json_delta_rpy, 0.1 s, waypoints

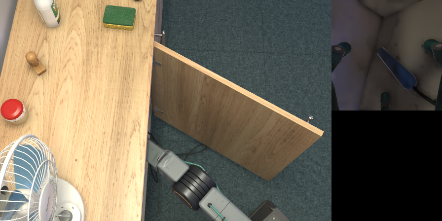R 963 128 440, 86 26 -45, -43 -13 -90, 131, tips 0 -72 147, 66 34 146, -66 33 146. Camera 341 237 1779, 28 -25 -93, -67 -74 0

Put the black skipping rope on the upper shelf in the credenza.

{"arm": {"position": {"x": -23.7, "y": -11.2, "z": 15.8}, "rotation": {"roll": 0.1, "pitch": 0.4, "yaw": 0.2}, "grip": 1.00, "thumb": {"thumb_x": 0.0, "thumb_y": 0.1, "thumb_z": 0.0}, "index": {"index_x": -1.5, "index_y": 14.2, "index_z": -1.5}, "middle": {"middle_x": -1.0, "middle_y": 16.2, "middle_z": -3.2}}}
